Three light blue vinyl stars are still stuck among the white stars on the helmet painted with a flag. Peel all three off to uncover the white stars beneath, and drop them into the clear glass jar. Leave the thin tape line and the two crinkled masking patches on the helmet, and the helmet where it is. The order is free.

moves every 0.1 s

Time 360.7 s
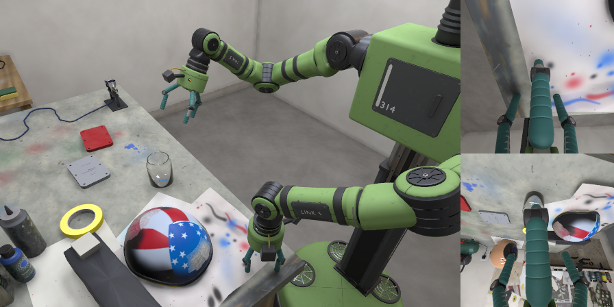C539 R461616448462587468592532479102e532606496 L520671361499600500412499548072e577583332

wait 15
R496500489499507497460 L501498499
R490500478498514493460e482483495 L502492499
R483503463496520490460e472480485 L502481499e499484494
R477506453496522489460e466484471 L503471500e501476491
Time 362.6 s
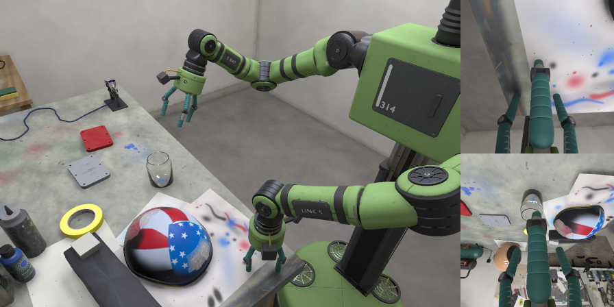C539 R459616443464589471591527469067e528603494 L521669361499600500413499549072e577581332

R474513445495523489460e465494454 L507459500
R472518440495523489460e467502441 L514450500500500500530
R472525438495523489460e472506435 L521445499
R473532439495523489500e478507434 L528444497
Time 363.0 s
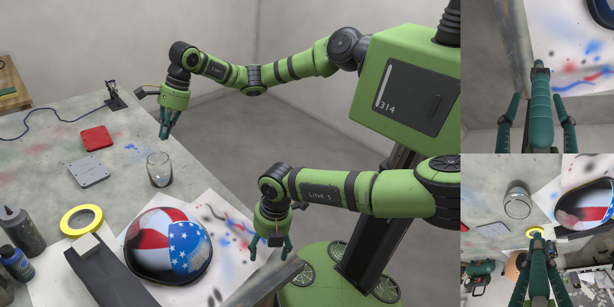C539 R451621427469591474583513446001e518602479 L524656361499600499413499549072e578571326

R475540444495523489500e485508437 L534446497
R477548449495524489500 L539449497
R481556457495524489500 L540456497
R484562463495524489500 L539462497
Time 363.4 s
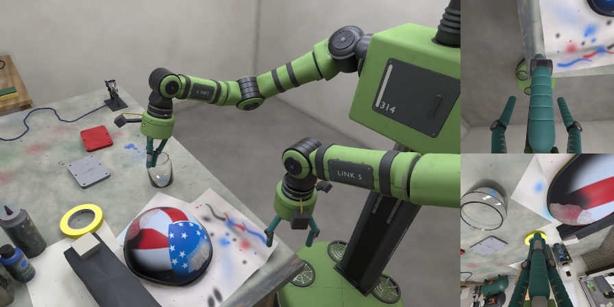C539 R444632413474593476571502429002e513604460 L533642360498600499413499549090e585558317

R488567471495523489500 L534471497
R491569478495522490500 L527478497
R494566485497517493500 L518486498
R497559491
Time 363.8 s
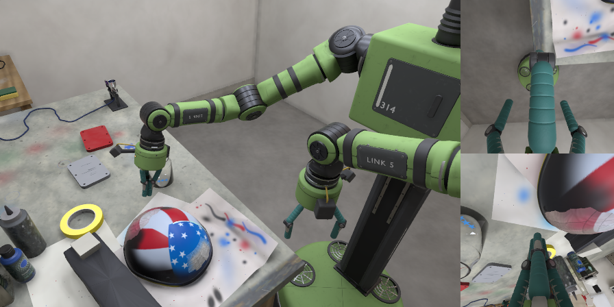C539 R440654404480595477550489414002e513605449 L543632359498600499413499549102e591553312

R498546495
R500534497 L501500500500500499500
R503521496 L500500500
R506512495
